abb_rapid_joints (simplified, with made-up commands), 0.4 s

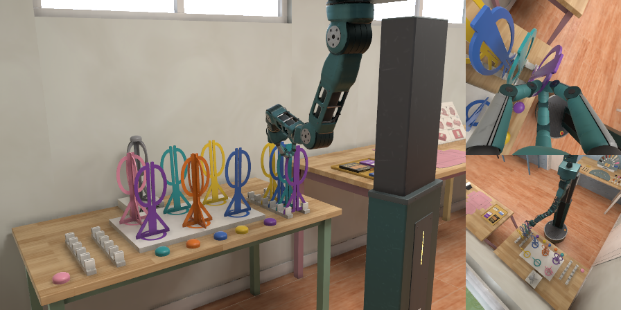R joints 18 19 88 -24 -61 162, 508 -270 1007, -11 -56 -82, -98 19 0, 0, tips 0 -11 152, 5 3 152, -6 3 151. Torso joints 831. Base. Camera -618 1148 1416, 70 -68 -22, -70 -72 -2
MoveAbsJ [18.2,18.7,88.1,-23.9,-61.0,162.5], v10, fine, tool0;
g_MoveTo 0.0;
Set_thumb [0.0,-11.2,151.8];
Set_index [5.1,2.9,151.7];
Set_middle [-5.6,3.2,150.7];
Set_torso [830.9];
Set_base [0.0,0.0,0.0];

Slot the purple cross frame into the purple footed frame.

MoveAbsJ [17.9,20.0,94.2,-22.6,-67.7,159.4], v100, fine, tool0;
g_MoveTo 29.7;
Set_thumb [0.0,14.5,135.2];
Set_index [-24.3,-13.7,124.0];
Set_middle [23.1,-13.5,125.0];
